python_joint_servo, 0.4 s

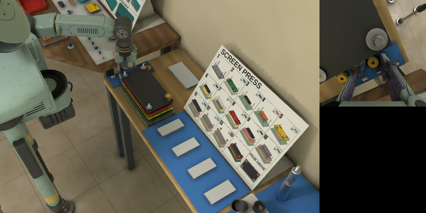R joints -91 99 88 123 81 87 88, 578 194 22, 0 0 -100, -87 50 0, 38. Torso joints 531. Camera 154 -799 1099, 32 55 -77, 86 -51 -1
arm.servo_j([-1.587, 1.733, 1.537, 2.149, 1.415, 1.513, 1.535])
arm.gripper.move(0.038)
torso.move(0.531)

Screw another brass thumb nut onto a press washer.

arm.gripper.move(0.014)
